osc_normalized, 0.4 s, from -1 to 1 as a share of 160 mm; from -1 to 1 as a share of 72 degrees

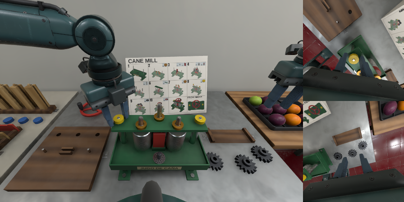R 388 -375 212, 0 0 -100, -7 -100 0, 37. L 354 98 187, -1 -1 -100, 66 -75 0, 37. Base. Head 0 38. Camera 116 0 433, 79 0 -61, 0 -100 0

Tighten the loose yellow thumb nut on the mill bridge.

[0.000, 0.000, 0.000, 0.000, 0.000, 0.000, 0.33, -0.001, -0.002, 0.002, 0.002, 0.000, 0.343, 0.32, 0.000, 0.000, 0.000, 0.000, 0.000]
